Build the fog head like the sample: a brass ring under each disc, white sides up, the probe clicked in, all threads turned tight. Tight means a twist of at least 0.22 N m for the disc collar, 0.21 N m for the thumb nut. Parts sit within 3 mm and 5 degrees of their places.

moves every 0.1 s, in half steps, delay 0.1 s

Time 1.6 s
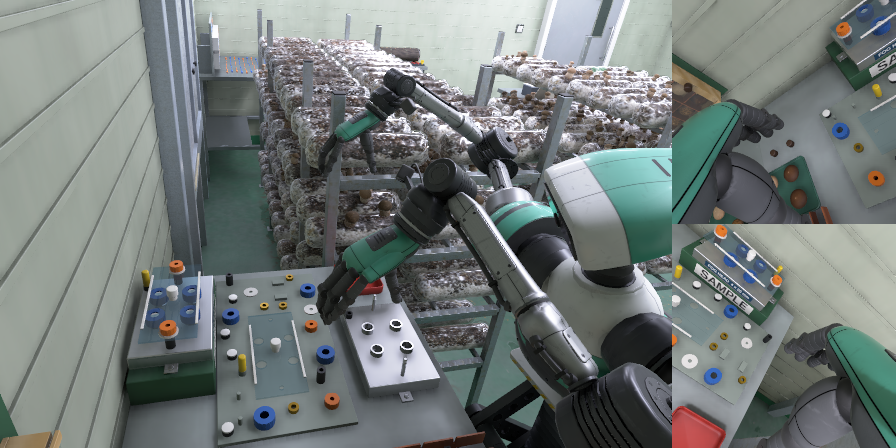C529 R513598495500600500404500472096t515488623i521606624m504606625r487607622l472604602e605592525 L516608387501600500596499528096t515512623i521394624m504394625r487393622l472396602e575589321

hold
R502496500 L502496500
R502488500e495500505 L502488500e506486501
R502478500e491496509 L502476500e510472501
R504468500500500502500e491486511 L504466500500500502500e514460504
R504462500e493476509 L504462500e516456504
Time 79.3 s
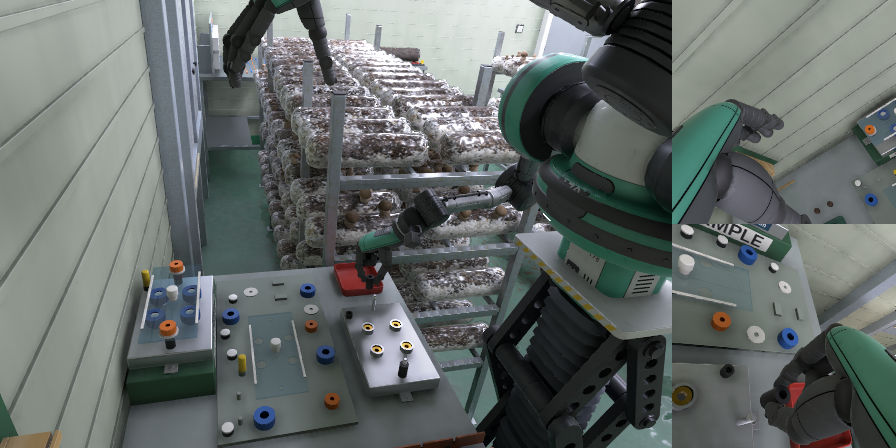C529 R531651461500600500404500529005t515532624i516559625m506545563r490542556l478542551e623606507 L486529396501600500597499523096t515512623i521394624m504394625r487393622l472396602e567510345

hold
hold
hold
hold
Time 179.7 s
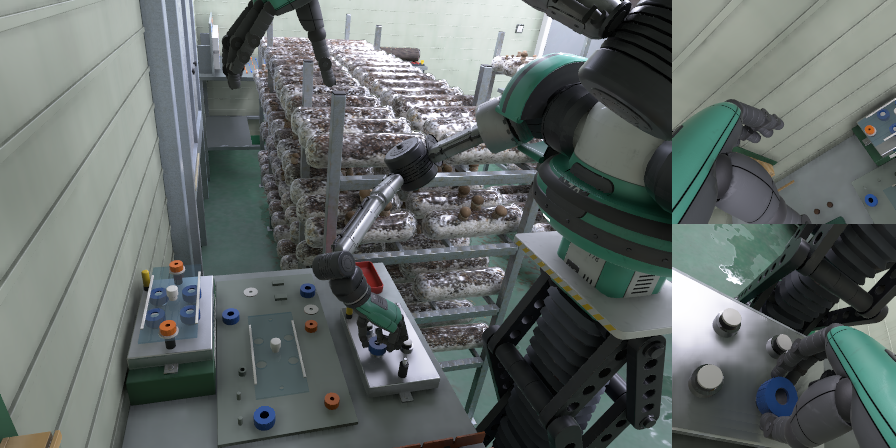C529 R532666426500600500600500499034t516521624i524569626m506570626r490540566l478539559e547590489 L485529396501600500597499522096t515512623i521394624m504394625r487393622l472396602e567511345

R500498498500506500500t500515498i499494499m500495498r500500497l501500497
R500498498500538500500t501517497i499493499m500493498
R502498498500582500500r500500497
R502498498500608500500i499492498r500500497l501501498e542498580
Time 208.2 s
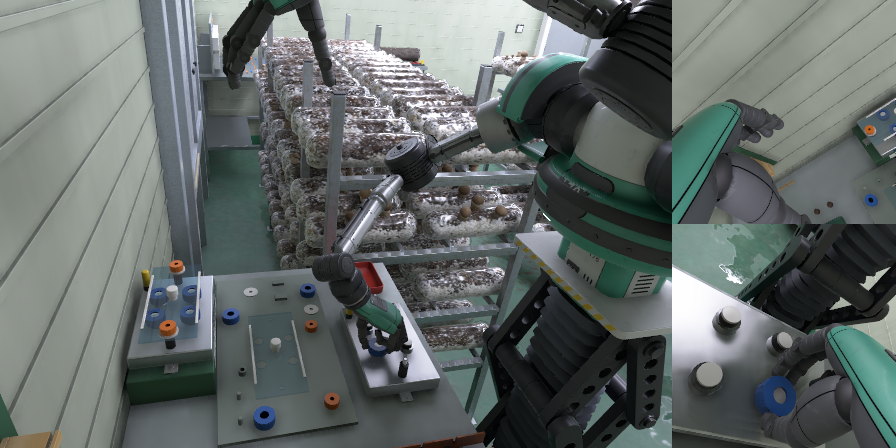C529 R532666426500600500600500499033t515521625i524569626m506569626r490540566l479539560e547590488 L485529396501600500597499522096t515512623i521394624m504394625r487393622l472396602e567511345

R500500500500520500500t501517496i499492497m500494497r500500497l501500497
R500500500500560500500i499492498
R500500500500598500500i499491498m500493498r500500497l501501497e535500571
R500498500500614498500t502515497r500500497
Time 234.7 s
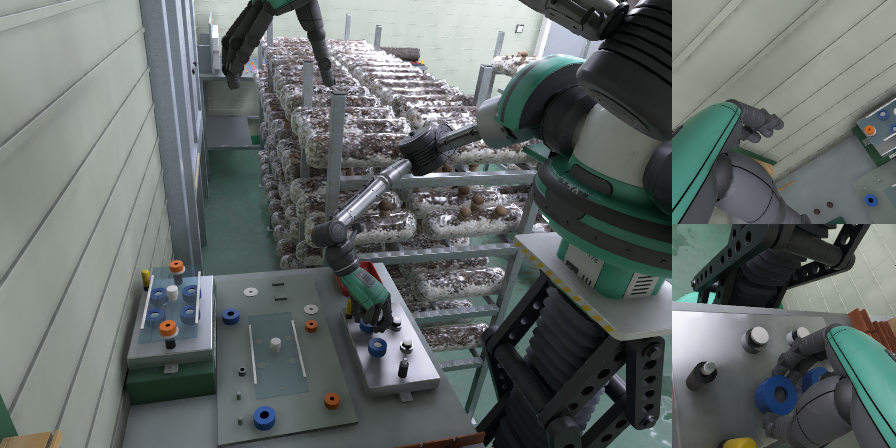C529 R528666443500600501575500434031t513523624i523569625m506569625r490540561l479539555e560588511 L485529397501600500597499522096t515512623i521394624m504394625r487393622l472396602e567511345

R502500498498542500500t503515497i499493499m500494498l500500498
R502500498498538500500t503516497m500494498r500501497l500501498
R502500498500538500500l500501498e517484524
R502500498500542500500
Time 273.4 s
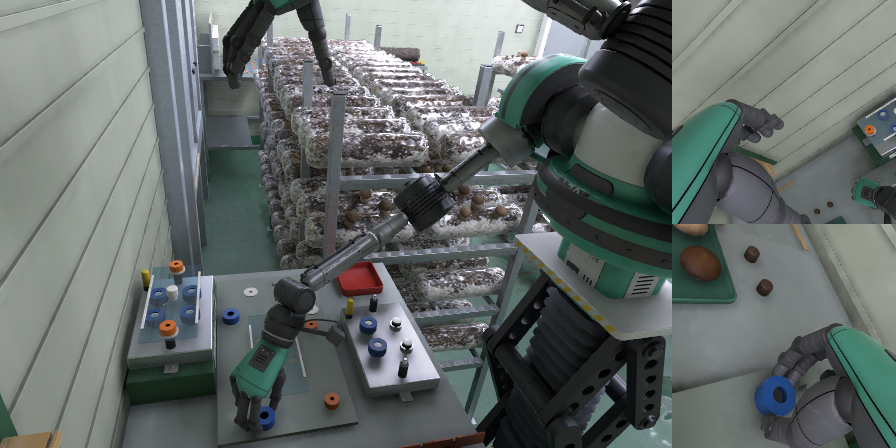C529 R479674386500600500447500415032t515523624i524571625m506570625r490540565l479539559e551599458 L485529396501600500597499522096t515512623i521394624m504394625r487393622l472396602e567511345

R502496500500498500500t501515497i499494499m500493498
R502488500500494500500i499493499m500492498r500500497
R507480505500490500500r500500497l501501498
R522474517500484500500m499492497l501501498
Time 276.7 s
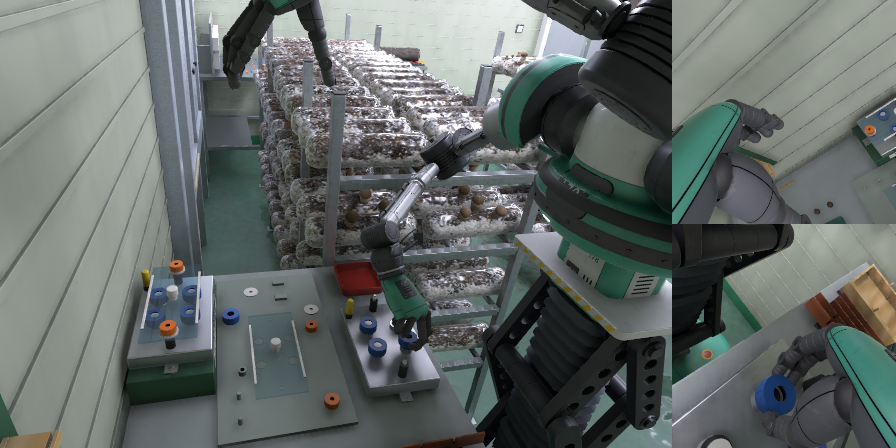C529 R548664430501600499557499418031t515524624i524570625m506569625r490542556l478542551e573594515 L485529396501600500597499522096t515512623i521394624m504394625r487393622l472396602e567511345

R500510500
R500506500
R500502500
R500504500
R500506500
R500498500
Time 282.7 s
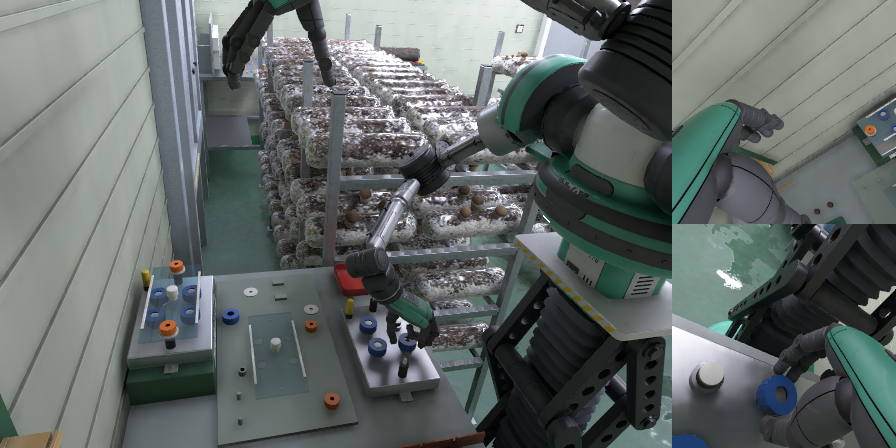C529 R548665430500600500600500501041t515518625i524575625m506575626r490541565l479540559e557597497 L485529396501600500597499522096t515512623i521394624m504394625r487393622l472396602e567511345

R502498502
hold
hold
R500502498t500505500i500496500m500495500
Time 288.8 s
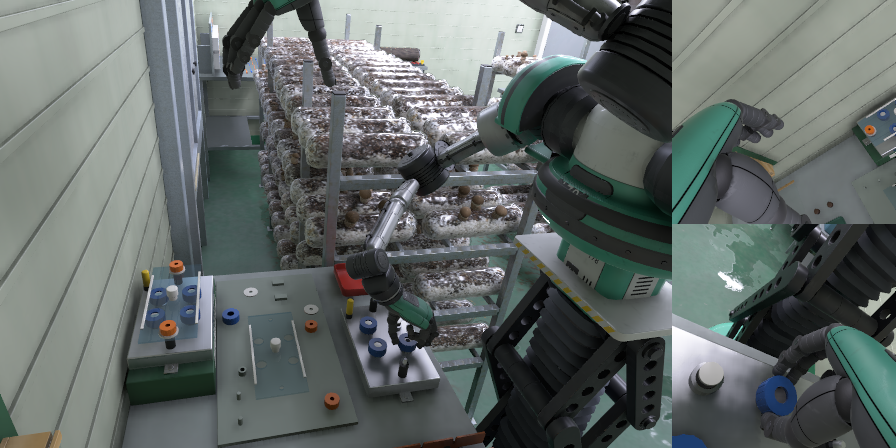C529 R548666430501600500600499500034t515522625i524570625m506570626r490541566l479539560e557597497 L485529396501600500597499522096t515512623i521394624m504394625r487393622l472396602e567511345

R500500500500502500500t500503499i500498500m500499499
R500500500500504500500t500509498m500496498r500500499l500500499
R500500500500536500500t501515497i499496499m500494498r500500497l500500497
R502500498500580500500t502517496i499494498m500492498
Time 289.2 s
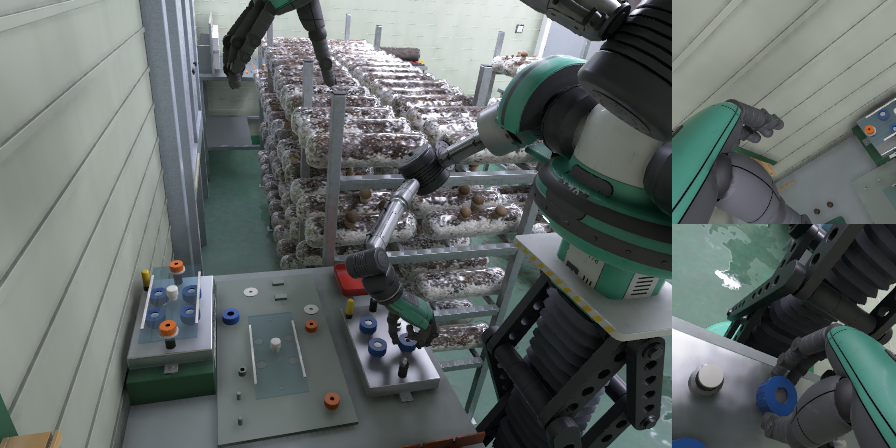C529 R548666430500600500600500490032t515523624i524569626m506570625r490541565l479539559e558597499 L485529396501600500597499522096t515512623i521394624m504394625r487393622l472396602e567511345

R502500498500606500500r500500497l501500497
R502500500498614500500r500500497l501501497e557476580
R500500500498616500500
R500500498500616500500r499500497l500500498
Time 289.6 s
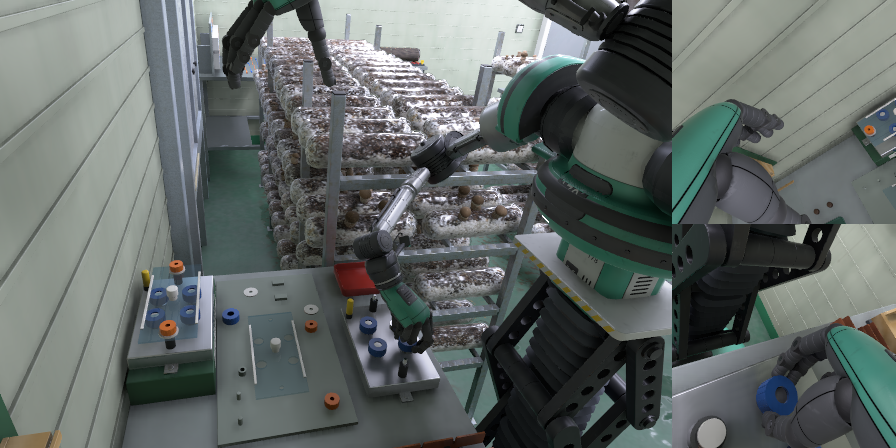C529 R548666430500600500563500422031t515524624i524569625m506570625r491541561l479540555e569593515 L485529397501600500597499522096t515512623i521394624m504394625r487393622l472396602e567511345

R500500498500610500500t502515497i499494499r499500497l500500498
R500500500498604500500e561480546
R500500500498600500500r500501498l500501498e568496533
R500500498500598500500
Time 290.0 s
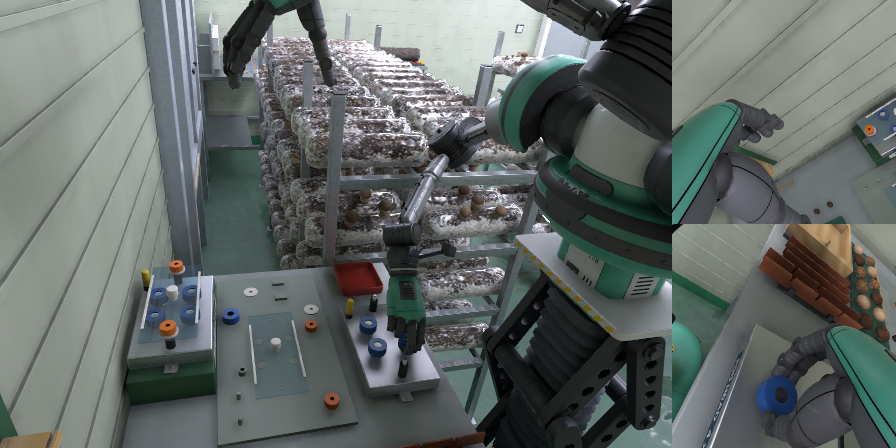C529 R548666430501600500492500400031t515524624i524569625m506570625r490541558l479540553e582589524 L485529396501600500597499522096t515512623i521394624m504394625r487393622l472396602e567511345

R500500498500598500500e595538498
R500498496500604502500r500501499l500501499
R498498498500612502500
R496498501500616502500
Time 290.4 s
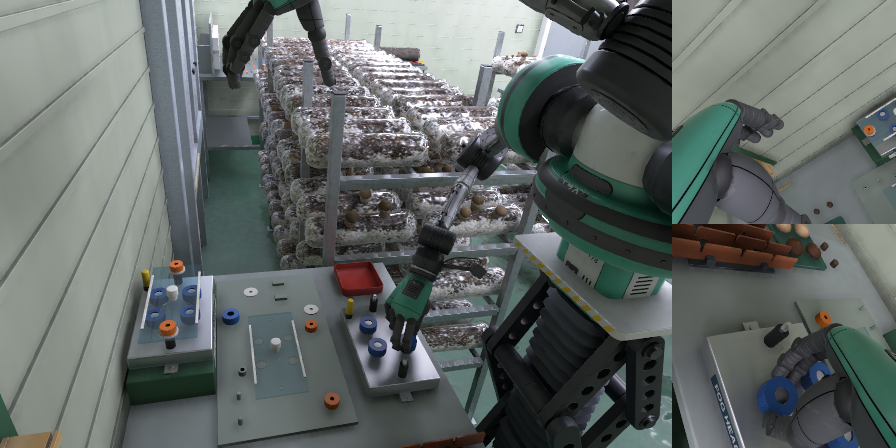C529 R548666429501600498420500440031t514523624i524568625m506569625r490542557l478542551e605600519 L485529397501600500597499522096t515512623i521394624m504394625r487393622l472396602e567511345

R496500503502618500500r500501499
R498500504504618500500
R498500502504610499500e587542350
R498498502502572500500
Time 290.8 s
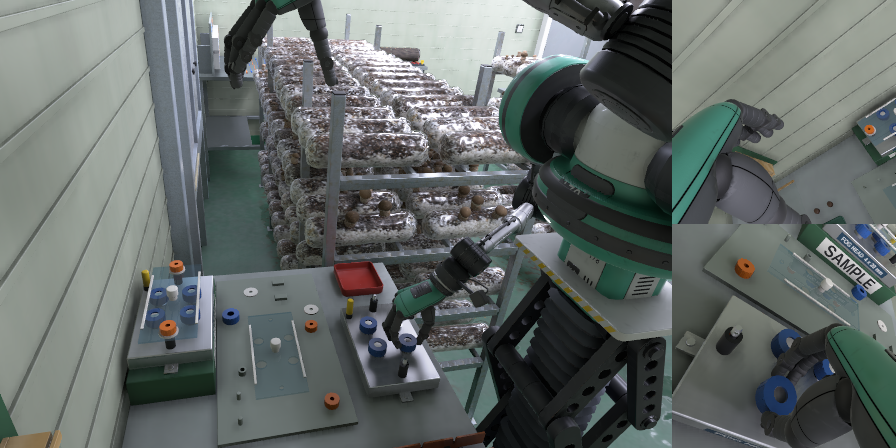C529 R548666429500600499400500506031t516523625i524569625m506569625r490543556l478542551e632612491 L486529396501600500597499522096t515512623i521394624m504394625r487393622l472396602e567511345

hold
hold
R498498502502500500500
hold
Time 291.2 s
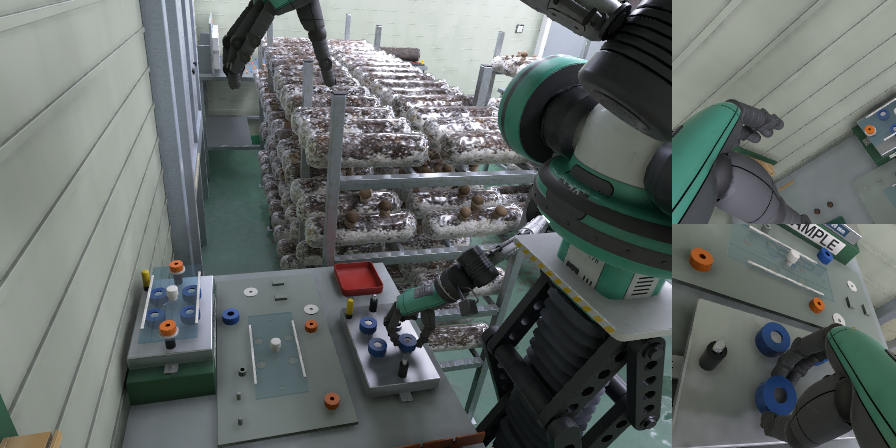C529 R548666430499600500402499519031t516523625i524568625m506569625r490543556l478542551e634613486 L486529396501600500597499522096t515512623i521394624m504394625r487393622l472396602e567511345

hold
R500500500500500500500
hold
hold
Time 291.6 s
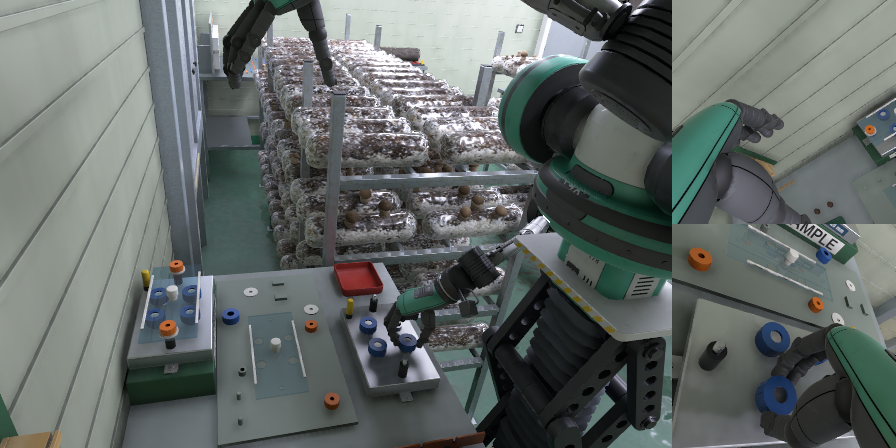C529 R548666429499600500402499519031t516523625i524568625m506569625r490543556l478542551e634613486 L485529396501600500597499522096t515512623i521394624m504394625r487393622l472396602e567511345

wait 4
Rt500516496
hold
R500500500500470500500t500507499i500497499m500497499
R498500500500424500500t500499500i500501500m500500501
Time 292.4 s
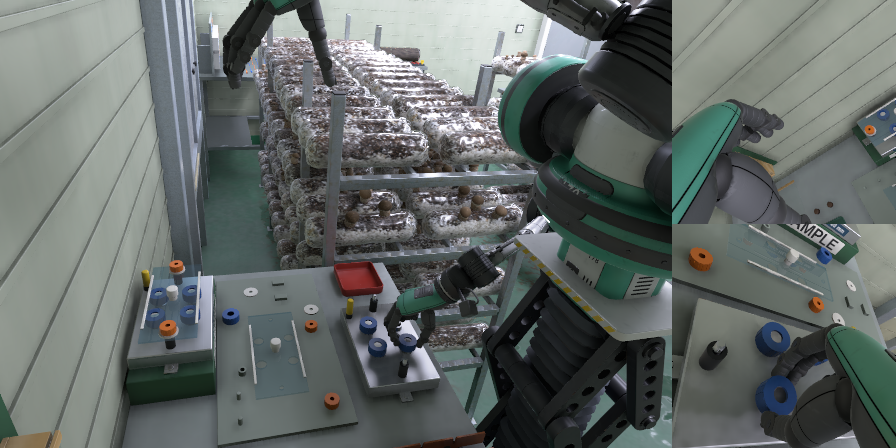C529 R549666429500600500402500518031t516523625i524569625m506569625r490543556l478542551e633612488 L485529396501600500597499522096t515512623i521394624m504394625r487393622l472396602e567511345

R498498500500394500500m500501500e407460648
R500498500500384500500t500498500i500502500m500502500
R500500498500382500500t499498500i500502500m500502499
R502500498498382500500t499497500i500503500m500503500
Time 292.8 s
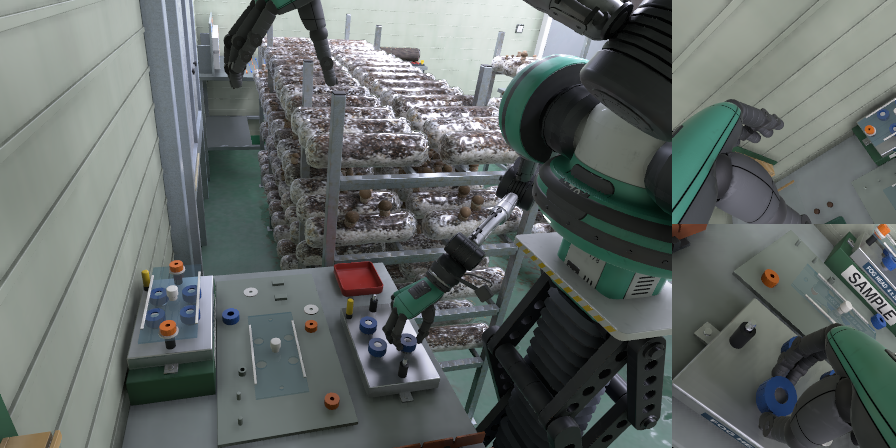C529 R548666430500600501416500446035t516521625i524571625m506571626r490543556l478542551e609602516 L486529397501600500597499522096t515512623i521394624m504394625r487393622l472396602e567511345

R502498500498390500500i500504500m500504500r500498503l500499503
R500498504498400500500r500498506
R498500504498404500500t499500500r500498506l501498506
R498500504500404500500r500500503e427486485
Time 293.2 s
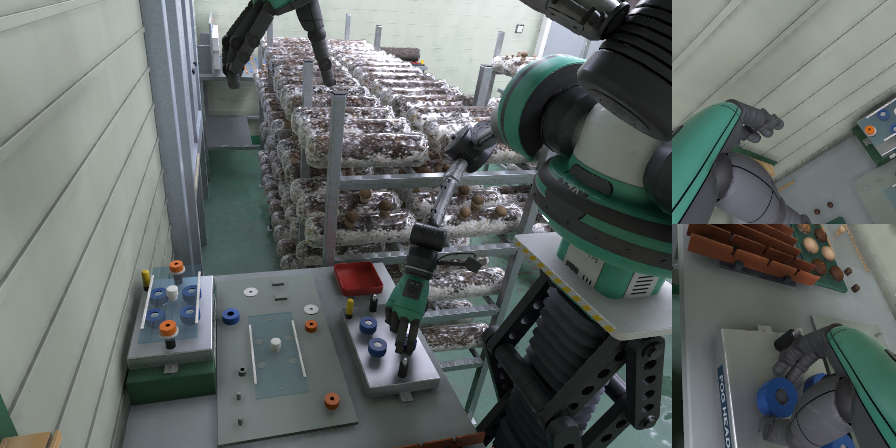C529 R548666430499600500485500401042t516518625i524575625m506575626r490540561l478540555e582588525 L485529396501600500597499522096t515512623i521394624m504394625r487393622l472396602e567511345

R500498500500400498500r500500502l500500503
R504498497498392498500r500500502l500500502
R502498496498386498500l500500502
R502498496498384498500r500500502
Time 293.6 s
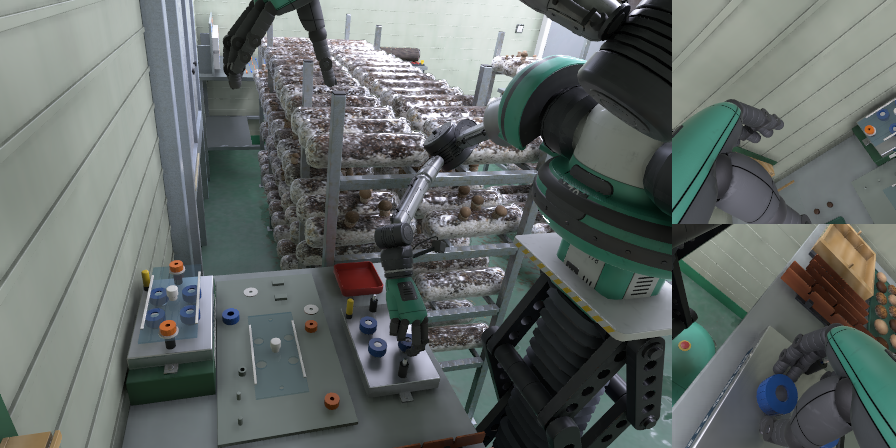C529 R548666430500600500556500417042t515518625i524575625m506575626r490540564l478539558e571592516 L485529396501600500597499522096t515512623i521394624m504394625r487393622l472396602e567511345

R500498498500382500500r500500502
R500498498502382500500
R502498500502386500500
R500498500502420500500
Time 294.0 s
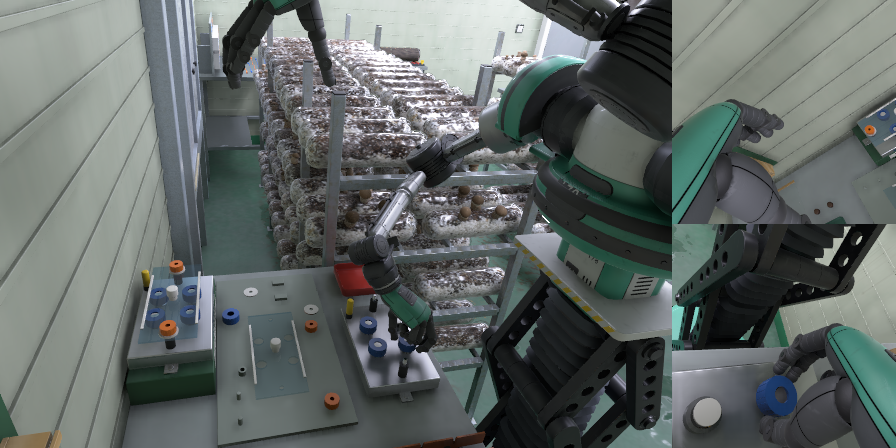C529 R548666430500600499597500476042t515518625i524575625m506575626r490540566l479539559e559596501 L485529396501600500597499522096t515512623i521394624m504394625r487393622l472396602e567511345

R500500500502464500500
hold
R502500500
Rt500503500i500498500m500498500
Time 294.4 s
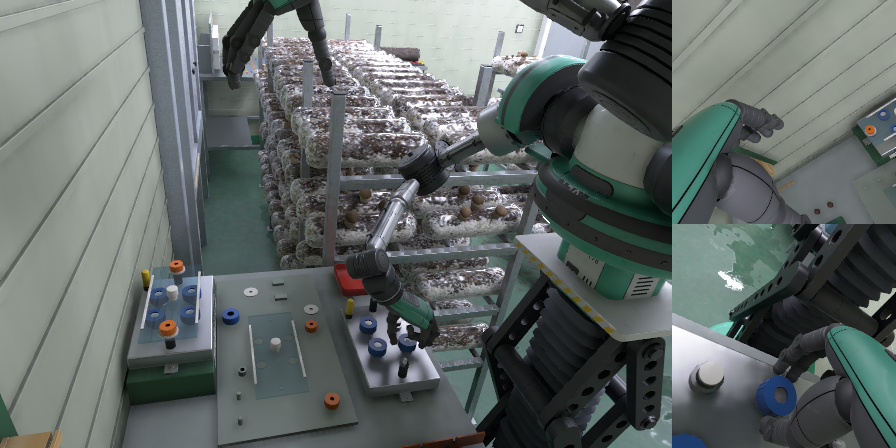C529 R548666430500600500600500501042t515518625i524575625m506575626r490540566l479539559e557597497 L485529396501600500597499522096t515512623i521394624m504394625r487393622l472396602e567511345

Rt500506500i500495500m500494500
Rt500506500
R500500498500502500500t500506500i500495500m500494500
R502500500500504500500t500500499i500495500m500497499
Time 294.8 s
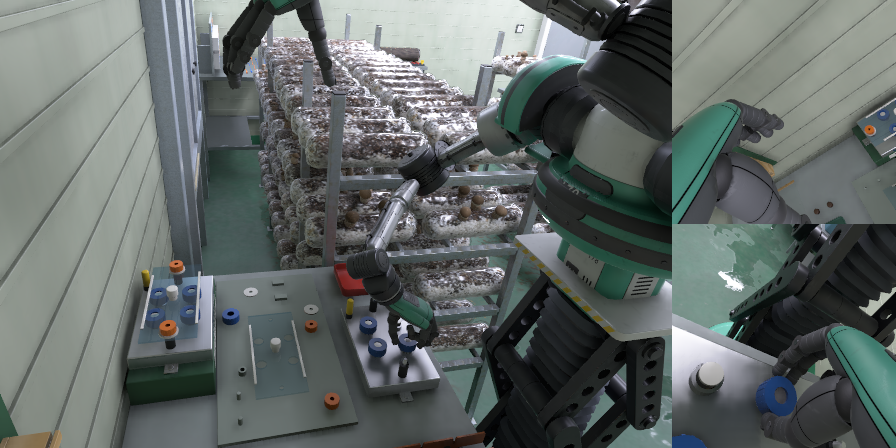C529 R548666430500600500600500501033t515522625i524570625m506570626r490540566l479539559e557597497 L485529396501600500597499522096t515512623i521394624m504394625r487393622l472396602e567511345

R502500500t500503499i499499500m500498499
R502500500500506500500t500510498i499498499m500496498r500500499l500500499
R500500500500540500500t501516497i499496499m500495498r500500497l500500497
R500500498500582500500t502518496i499494498m500493498l501500497
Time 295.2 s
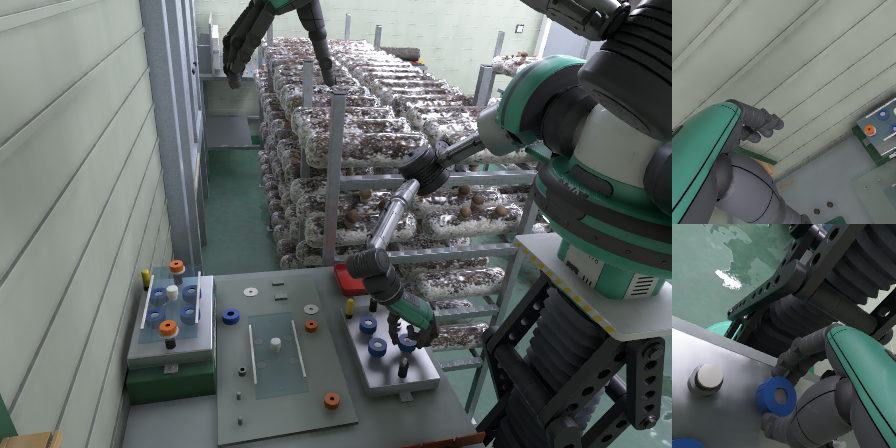C529 R548666430500600500600500495032t515522625i524569625m506569625r490540565l478539559e558597500 L485529396501600500597499522096t515512623i521394624m504394625r487393622l472396602e567511345

R500500498500608498500r500500497
R502500500498614498500r500500497l501501498e557476580
R502500500498616500500l500500498
R502500498500614500500r500500497l500500498
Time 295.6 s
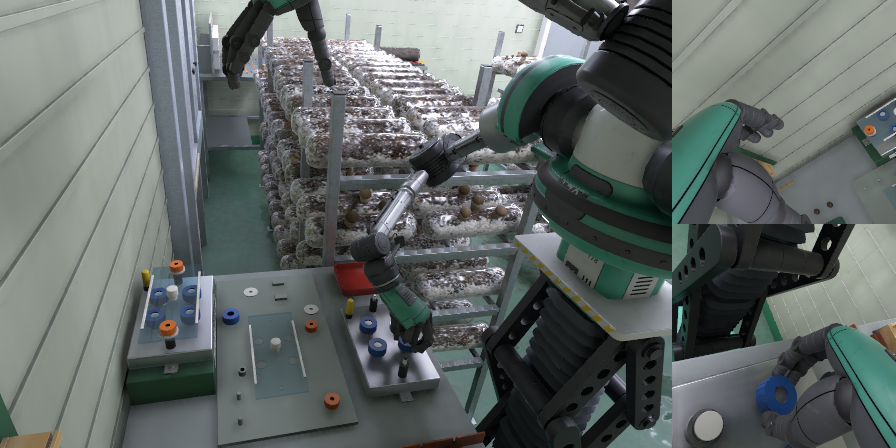C529 R548666430501600500569500428030t515524624i524569625m506569625r490540561l479540555e570593515 L485529397501600500597499522096t515512623i521394624m504394625r487393622l472396602e567511345

R500500498500610500500r500500497l500500498
R500500498500604500500e563482544
R500500500498600500500r500501498l500501498
R502500498498598500500e581518516
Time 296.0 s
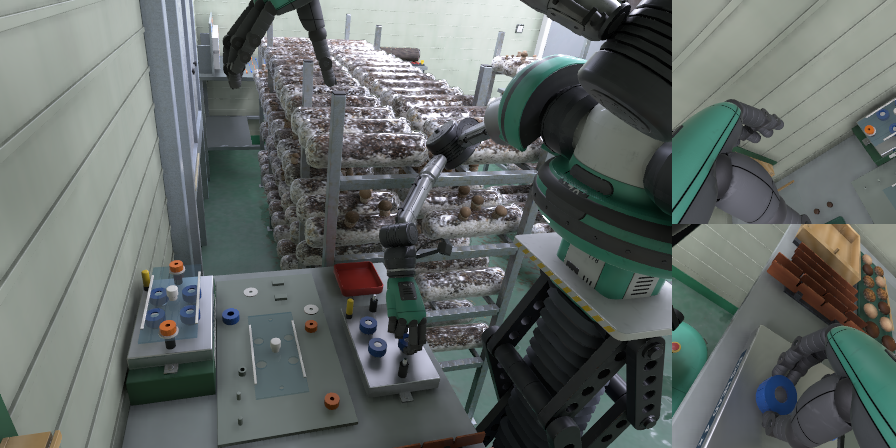C529 R548666430501600501499501400031t515524624i524569625m506569625r491540558l479540553e582589524 L485529396501600500597499522096t515512623i521394624m504394625r487393622l472396602e567511345

R502500496500598500500
R500498496500604500500r499501499l500501499
R498498498500612502500e658582431
R498498500502618502500
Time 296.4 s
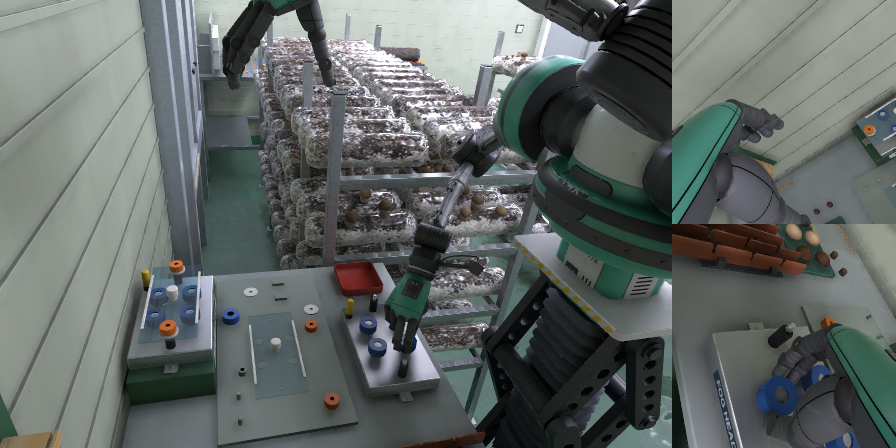C529 R548666429501600498426500433031t514523624i524569625m506569625r490541557l478542551e606600519 L485529397501600500597499522096t515512623i521394624m504394625r487393622l472396602e567511345

R498498502502618500500t504516496r500501499
R496500501504618500500e627554341
R498500502504608500500e578538357
R498498502502568500500
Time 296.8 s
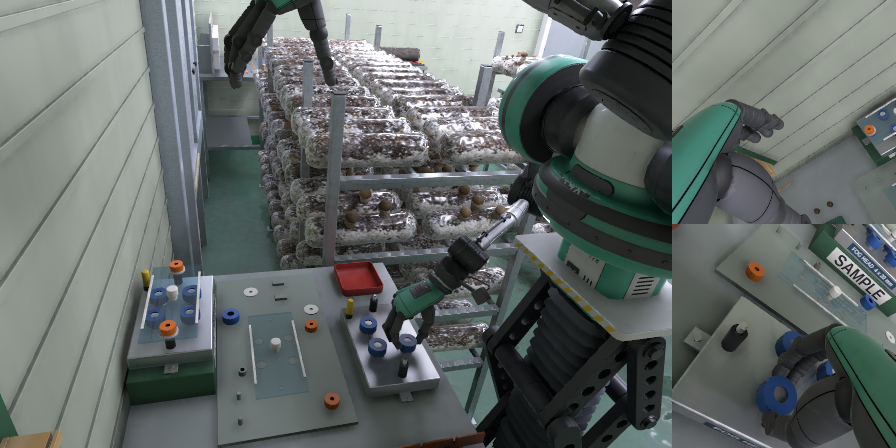C529 R549666429500600499400500508030t516524624i524569625m506569625r490542556l478542551e632612490 L486529396501600500597499522096t515512623i521394624m504394625r487393622l472396602e567511345

hold
hold
hold
R498498500502454500500t500511498i499496500m500496499
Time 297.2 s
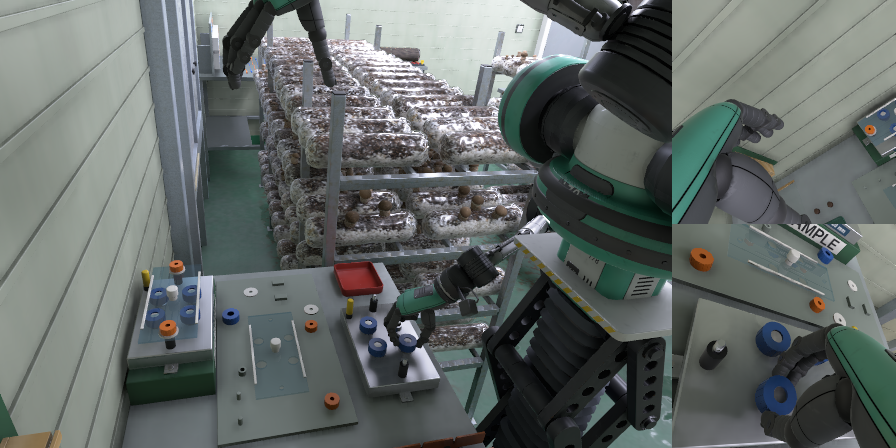C529 R549666430499600499402500519031t517523624i524569625m506568625r490542556l478542551e634613486 L485529396501600500597499522096t515512623i521394624m504394625r487393622l472396602e567511345

R498498498504406500500t499503500i500499500m500499500e428472628
R498498498502384502500t499499500i500501500m500501500
R500500498500382500500t500499500m500501500
R502500496500380500500t500498500i500502500m500502500
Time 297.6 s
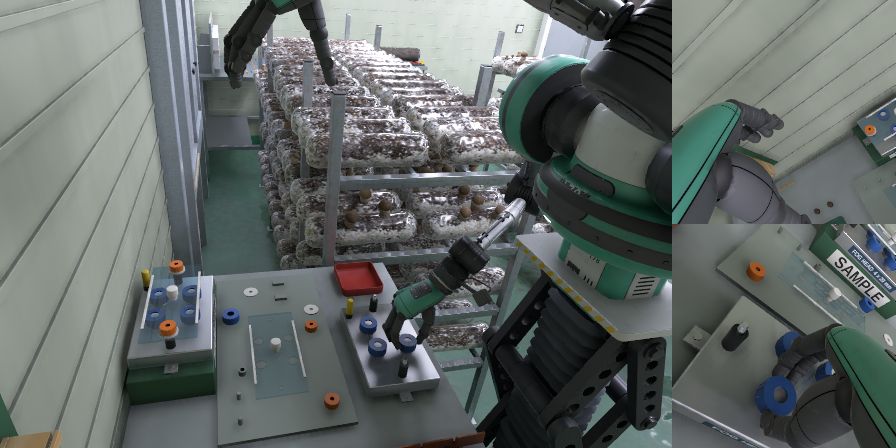C529 R548666429499600500414499449034t516521625i524570625m506570626r490542556l478542551e614604513 L485529397501600500597499522096t515512623i521394624m504394625r487393622l472396602e567511345

R502500498500382500500t500498500i500503500m500502500
R500500502500392500500t499497500i500503500m500503500
R497500506500402500500i500501500
R497500506500404500500i500501500m500503500r500499502l500499501
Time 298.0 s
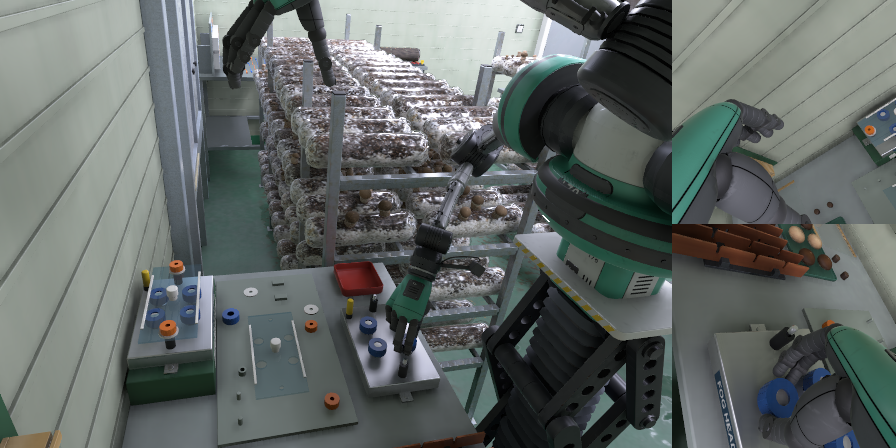C529 R548666429500600500474500403040t516518625i524573625m506573626r490542556l478542551e585589525 L485529396501600500597499522096t515512623i521394624m504394625r487393622l472396602e567511345

R498500504500400500500r500500503l501498503e434496478
R500498502500396500500t500500499i500501500r500499503l501497503
R502498498498388500500t500501500r500499507l500499505
R500498498498382500500i500501500r500499505l500499503
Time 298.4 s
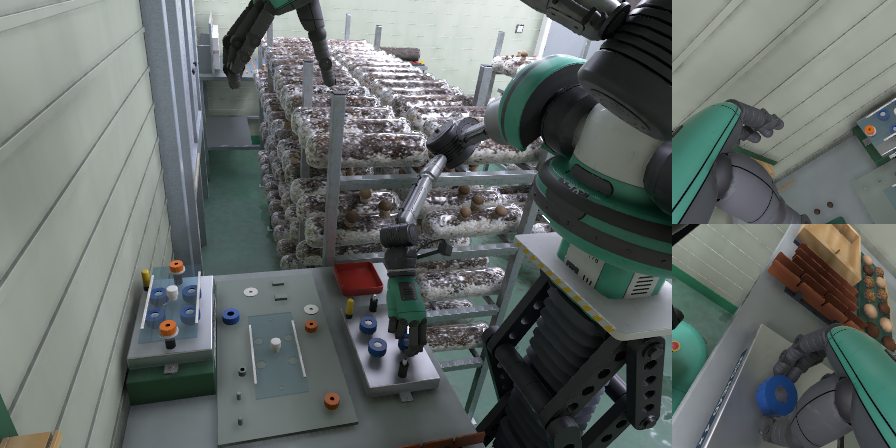C529 R548666430500600500535501406041t516518624i524574625m506575626r490541559l479539554e573591518 L485529396501600500597499522096t515512623i521394624m504394625r487393622l472396602e567511345

R500498498500380500500r500499504l500499503
R500498500500380500500t499500500r500500502l501500502
R500498500502380500500r500500502
R500498500502394500500l500500501
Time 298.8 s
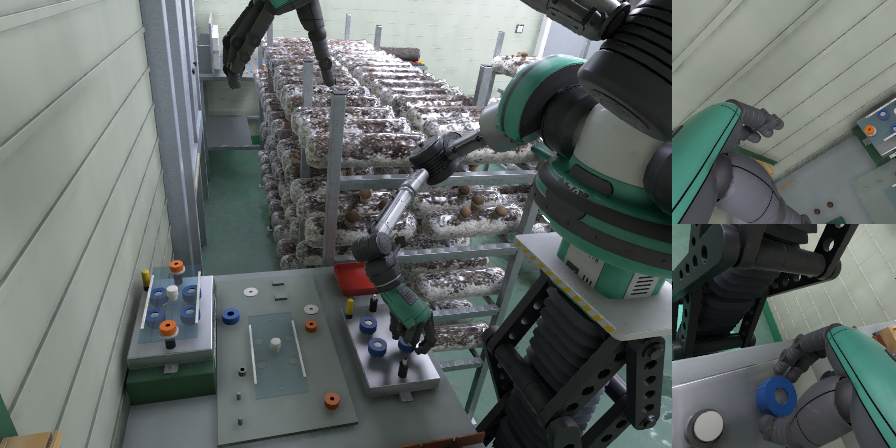C529 R548666430500600499596500473041t515519625i524574625m506575626r490540565l479539558e560596503 L485529396501600500597499522096t515512623i521394624m504394625r487393622l472396602e567511345

R500498500502436500500l500500501
Rl500500501
R500498502500494500500
hold
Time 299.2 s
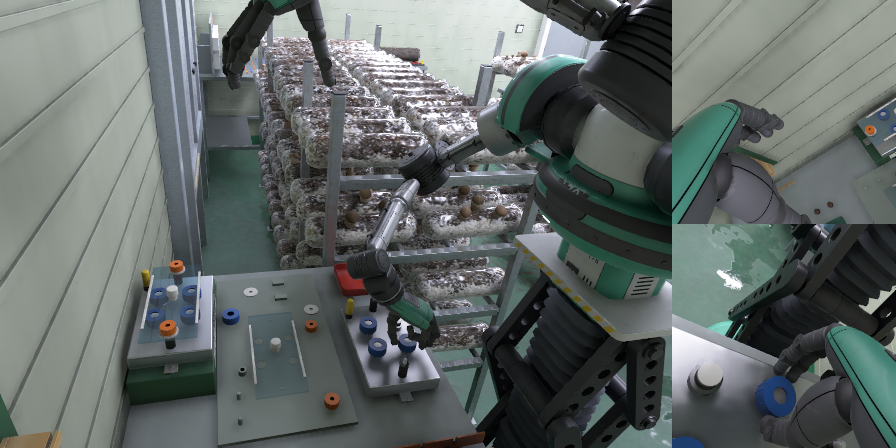C529 R548666430500600500600500501041t515519625i524575625m506575626r490540566l479539559e557597497 L485529396501600500597499522096t515512623i521394624m504394625r487393622l472396602e567511345

hold
Rt500504500i500497500m500495500
R500502498502502500500t500505500i500491500m500494500
Rt500505500i500496501m500494500
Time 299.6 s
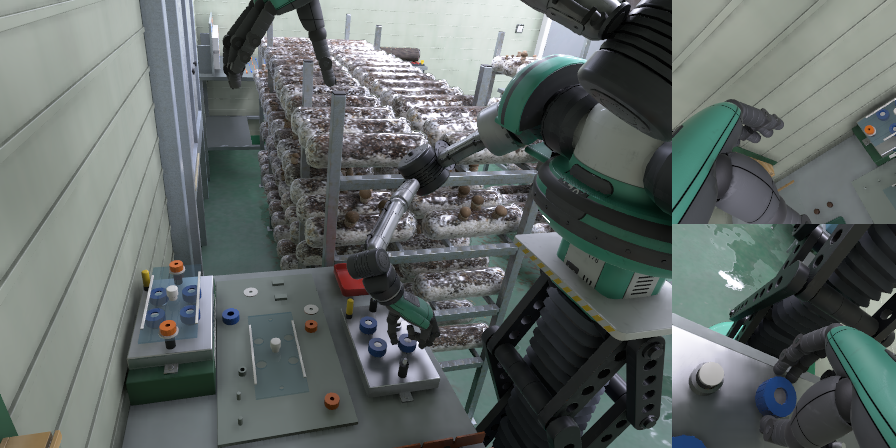C529 R548666430500600500600500501037t515520625i524573625m506572626r490540566l479539559e557597497 L485529396501600500597499522096t515512623i521394624m504394625r487393622l472396602e567511345

R500500500500504500500t500500499i500496500m500494500
Rt500504499i500499499m500498499
R500500500500510500500t501509498i499496499m500496498r500500498l500501498
R500500500500548500500t501512498m500496498r500500497l501500497
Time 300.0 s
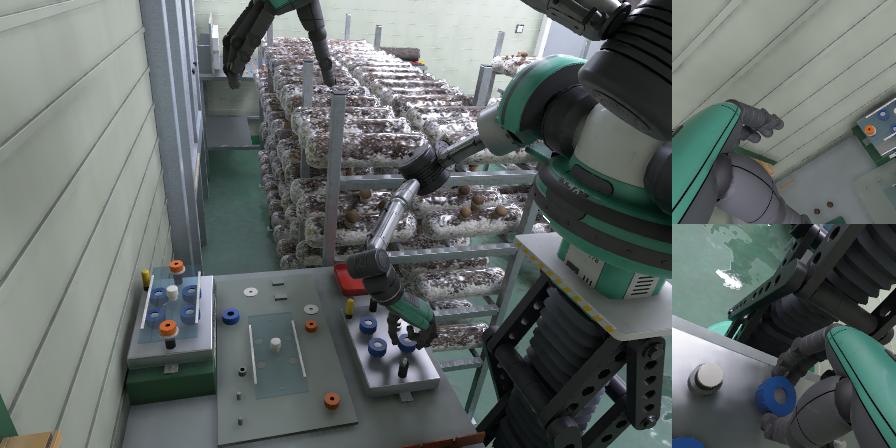C529 R548666430500600500600500499033t515521624i524569625m506569626r490540566l479539559e557597498 L486529396501600500597499522096t515512623i521394624m504394625r487393622l472396602e567511345

R500500500500588498500i499496499m500495498l501501497
R502500500498610498500r500500497l501501498e551484577
R502500500498616500500t501511498i499495499m500494498r500500497l501501498
R500500500500616500500t502513498i499494499l500500498
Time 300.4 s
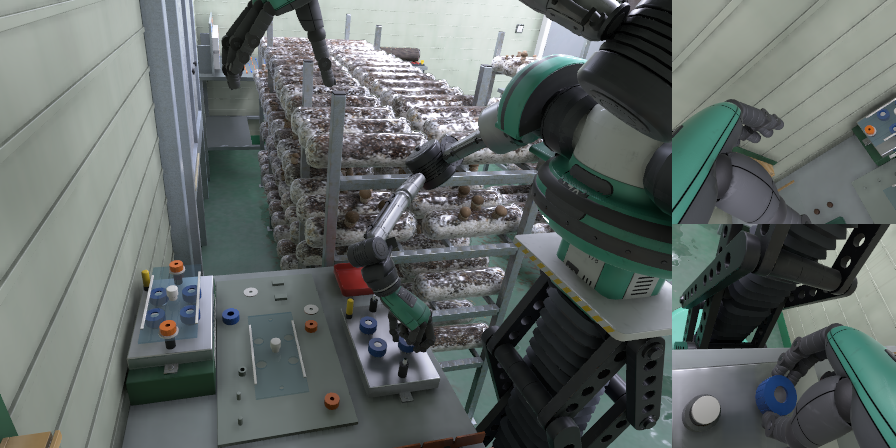C529 R548666430500600500581500441031t514523624i524569625m506569625r490540562l479540556e567594512 L485529396501600500597499522096t515512623i521394624m504394625r487393622l472396602e567511345

R500500500500616500500t502514497m500493498r500500497l500500498
R500500500498610500500t503514497l500500498
R500500500498604500500i499493498r500501497l500501498e565484542
R502500500498600500500l500501498
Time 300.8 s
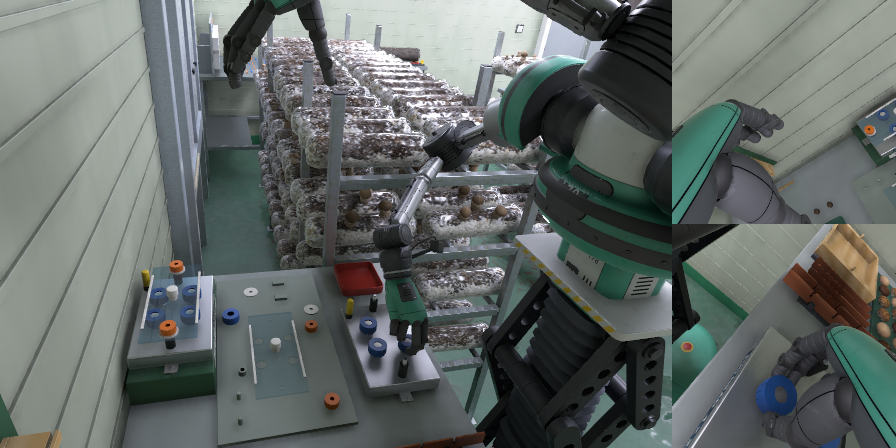C529 R548666430500600500504500400031t515523624i524569625m506569625r490541559l479540553e579589523 L485529396501600500597499522096t515512623i521394624m504394625r487393622l472396602e567511345

R502500498500598500500e583522512
R502498496500598500500r499501499l500501499
R500498496500606500500e636572461
R498498498500614502500
